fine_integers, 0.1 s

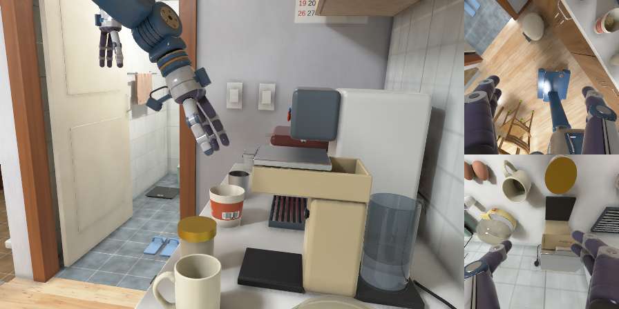R 570 -328 287, 29 -40 -87, 67 73 -11, 96, tips 0 -57 146, 12 56 147, -12 56 147. L 547 225 433, 0 0 -100, 0 -100 0, 126, tips 0 75 145, 12 -74 147, -12 -74 147. Camera 245 -855 418, 56 80 -24, 82 -57 3
57017,-32777,28664,9417,25130,-3968,9595,0,-5726,14600,1152,5576,14672,-1151,5583,14682,54740,22533,43331,31397,1,-61,12610,0,7515,14544,1151,-7409,14653,-1151,-7409,14653

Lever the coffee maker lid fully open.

57738,-33293,24467,9923,24582,-2951,9945,0,-5892,14551,1151,5790,14622,-1151,5793,14631,54728,22499,43352,31400,1,-39,12610,0,7515,14544,1151,-7409,14653,-1151,-7409,14653
